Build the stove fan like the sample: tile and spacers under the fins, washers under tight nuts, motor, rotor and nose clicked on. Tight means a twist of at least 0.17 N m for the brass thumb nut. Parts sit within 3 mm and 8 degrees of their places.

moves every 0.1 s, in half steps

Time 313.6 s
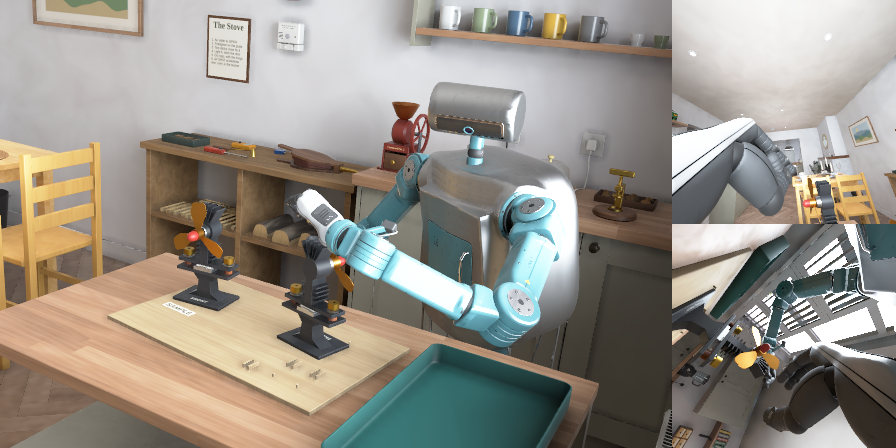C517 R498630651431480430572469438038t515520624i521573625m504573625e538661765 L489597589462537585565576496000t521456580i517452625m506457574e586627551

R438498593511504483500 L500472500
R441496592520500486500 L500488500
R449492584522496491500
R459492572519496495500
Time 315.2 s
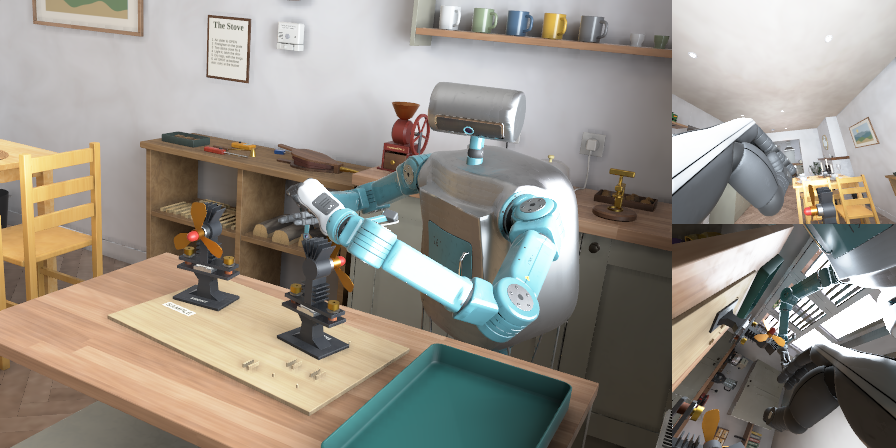C517 R481629679431500427570474434038t515520624i521573625m504573625e538639787 L489593589462537585565576496000t521456580i517452625m506457574e585626551

done
